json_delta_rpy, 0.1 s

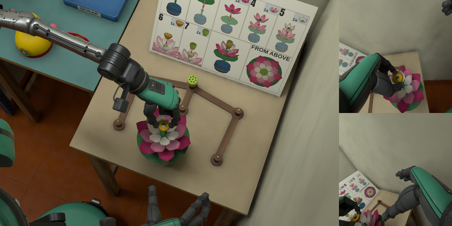R 439 64 298, 41 79 -46, 91 -36 18, 96, tips 15 -12 123, 21 106 124, 4 106 125, -13 107 122, -28 104 102. L 438 254 224, -5 -32 -95, -98 17 0, 10, tips 15 -30 124, 15 -65 125, 7 -45 63, -10 -43 56, -22 -42 51. Base. Camera 378 -141 1343, 7 35 -93, 99 -17 1

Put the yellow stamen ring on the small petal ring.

{"left": {"position": {"x": -0.7, "y": 0.0, "z": -1.5}, "rotation": {"roll": -0.6, "pitch": -0.9, "yaw": 0.0}, "grip": 0.00}}
